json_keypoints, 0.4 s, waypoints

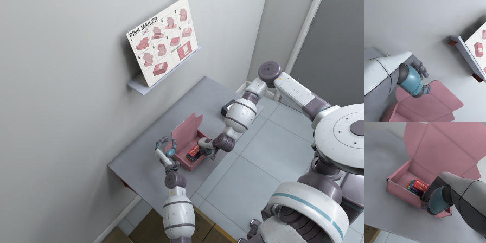R 572 19 913, 0 1 -100, 100 -4 0, 0, tips 22 47 153, 30 64 155, 5 65 154. L 709 168 1105, 38 -91 -17, -92 -39 0, 27, tips 21 -34 153, 30 -81 155, 6 -82 155. Base. Camera 167 591 2212, 42 -41 -81, -75 -66 -5
{"right": {"points": [572.0, 18.1, 1032.7, 561.8, 19.7, 912.7, 581.8, 19.0, 912.7], "thumb": [21.7, 47.2, 152.7], "index": [30.3, 64.1, 154.6], "middle": [4.8, 65.1, 154.2]}, "left": {"points": [663.9, 277.1, 1125.9, 688.0, 159.1, 1105.3, 730.9, 177.0, 1105.2], "thumb": [21.4, -34.4, 153.0], "index": [29.9, -80.8, 154.8], "middle": [5.6, -81.8, 154.6]}, "base": [0.0, 0.0, 0.000]}

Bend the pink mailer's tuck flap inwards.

{"right": {"points": [572.4, 18.2, 1028.6, 562.0, 19.4, 908.6, 582.0, 18.9, 908.5], "thumb": [24.8, 73.4, 141.3], "index": [28.8, 46.2, 146.0], "middle": [6.0, 55.6, 149.4]}, "left": {"points": [679.4, 240.6, 1120.9, 711.6, 126.3, 1098.0, 738.8, 136.9, 1102.4], "thumb": [22.2, -42.4, 151.8], "index": [29.9, -73.8, 153.5], "middle": [5.6, -76.9, 153.8]}, "base": [-0.2, 0.3, 0.000]}
